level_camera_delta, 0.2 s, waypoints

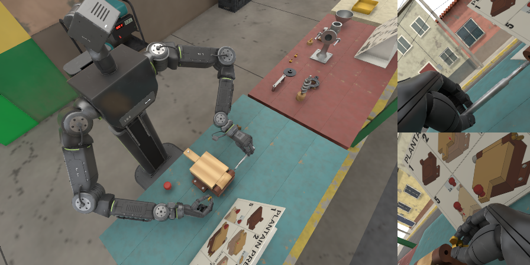R -36 853 214, 72 2 69, 67 26 -70, 7, tips 13 28 105, 20 47 105, 5 48 105, -9 36 47, -18 35 42. L 150 850 418, 40 84 -37, -61 54 57, 5, tips 12 -29 103, 19 -46 105, 4 -46 105, -9 -36 47, -18 -35 43. Base. Camera 923, -8 84 54, 100 9 0

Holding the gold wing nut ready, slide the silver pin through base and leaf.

R500500500500500500493t502510497i498495499m499495498r500499500l500500500 L494500494500500500495t501486495i498507497m501508496r500501500l500500500 B500500500
